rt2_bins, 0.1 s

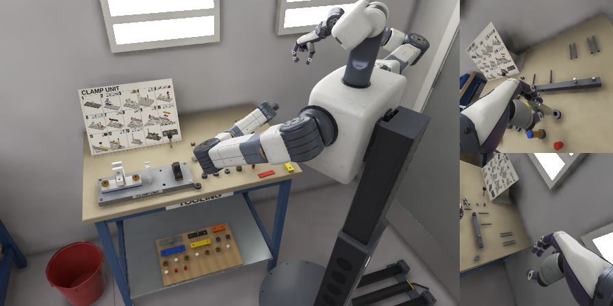R 450 -401 385, 0 -1 -100, 99 17 0, 36, tips 15 21 124, 24 72 125, 6 72 125, -10 40 66, -22 39 59. L 481 -59 112, -1 -1 -100, -100 -2 1, 12, tips 15 -33 124, 25 -62 125, 6 -59 125, -10 -43 56, -22 -42 51. Base. Camera -261 879 1015, 51 -58 -63, -74 -67 2

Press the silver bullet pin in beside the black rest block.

0 128 128 128 128 128 128 160 128 128 128 128 128 128 128 128 128 128 128 128 128 128 128 131 138 141 129 127 134 255 128 128 128 128 128 128 128 127 128 128 128 128 128 128 128 128 128 128
